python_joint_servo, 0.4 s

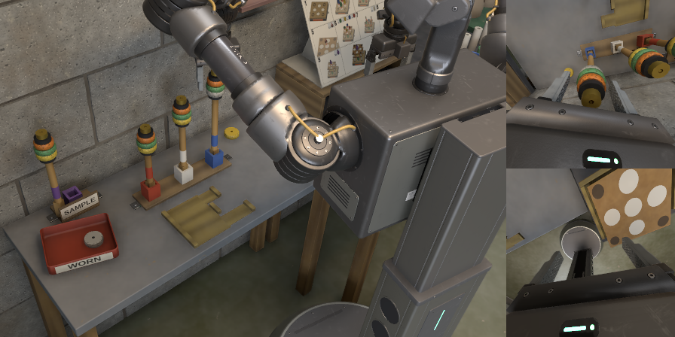R joints 144 26 -126 140 -49 25 -163, 358 -199 1046, 0 0 -100, 0 -100 0, 110. L joints 121 22 -120 96 -70 26 148, 551 204 1010, 0 0 -100, 23 97 1, 72. Torso joints 689. Base. Camera -554 767 1850, 62 -39 -68, -49 -87 6
right.servo_j([2.515, 0.457, -2.197, 2.441, -0.859, 0.442, -2.837])
right.gripper.move(0.110)
left.servo_j([2.111, 0.383, -2.096, 1.676, -1.218, 0.458, 2.581])
left.gripper.move(0.072)
torso.move(0.689)
base.move(0.000, 0.000, 0.000)

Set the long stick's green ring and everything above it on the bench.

left.gripper.move(0.043)
